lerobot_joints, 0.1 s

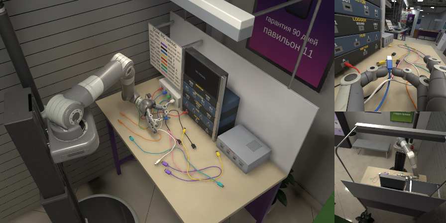R joints -38 85 17 76 134 -119 111, 570 207 81, 55 -81 -20, -82 -57 4, 7, tips 0 -17 159, 30 96 176, 0 13 160, -30 97 176. Torso joints 953. Camera 146 -994 1338, 25 68 -69, 94 -35 0
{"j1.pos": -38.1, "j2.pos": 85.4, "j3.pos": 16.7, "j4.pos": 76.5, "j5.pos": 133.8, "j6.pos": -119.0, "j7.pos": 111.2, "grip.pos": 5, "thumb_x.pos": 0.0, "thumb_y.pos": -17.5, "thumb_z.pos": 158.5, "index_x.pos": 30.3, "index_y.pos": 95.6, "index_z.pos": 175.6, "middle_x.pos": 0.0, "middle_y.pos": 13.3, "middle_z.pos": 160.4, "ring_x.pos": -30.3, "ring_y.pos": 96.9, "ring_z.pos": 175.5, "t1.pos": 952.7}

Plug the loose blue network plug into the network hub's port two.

{"j1.pos": -36.9, "j2.pos": 82.4, "j3.pos": 16.1, "j4.pos": 85.4, "j5.pos": 123.1, "j6.pos": -114.8, "j7.pos": 113.0, "grip.pos": 0, "thumb_x.pos": 0.0, "thumb_y.pos": -12.9, "thumb_z.pos": 156.0, "index_x.pos": 30.3, "index_y.pos": 95.5, "index_z.pos": 175.5, "middle_x.pos": 0.0, "middle_y.pos": 5.8, "middle_z.pos": 156.9, "ring_x.pos": -30.3, "ring_y.pos": 96.2, "ring_z.pos": 175.4, "t1.pos": 952.1}
